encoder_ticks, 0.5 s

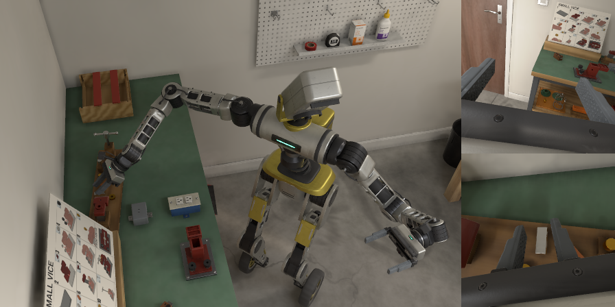R joints 77 84 -99 86 -141 35 70, 500 -613 52, 64 -42 -64, -54 -84 0, 34. L joints -18 36 67 112 -62 80 -50, 326 445 250, 82 -57 -7, -58 -81 -4, 110. Torso joints 417. Base. Camera 1241 494 1497, -59 -38 -71, -55 84 0
2922,3002,920,3026,446,2441,2842,34,1841,2458,2810,3320,1341,2961,1476,110,417,0,0,2048

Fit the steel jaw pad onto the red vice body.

2910,2993,919,3026,418,2454,2885,29,1841,2458,2810,3320,1341,2961,1475,110,417,0,0,2048
